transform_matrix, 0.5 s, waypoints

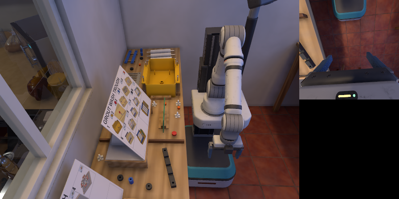R 498 -39 118, 0 0 -100, 0 100 0, 110. Base. Camera 1041 -267 964, -73 -11 -67, -8 99 -8
matrix: -1.000 -0.001 0.000 0.498 -0.001 1.000 0.002 -0.039 0.000 0.002 -1.000 0.118; gripper: 0.110
base: 0.000 0.000 0.000

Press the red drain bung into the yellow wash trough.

matrix: -0.955 -0.297 -0.002 0.458 -0.297 0.955 0.001 -0.079 0.002 0.001 -1.000 0.115; gripper: 0.070
base: 0.001 0.000 0.000
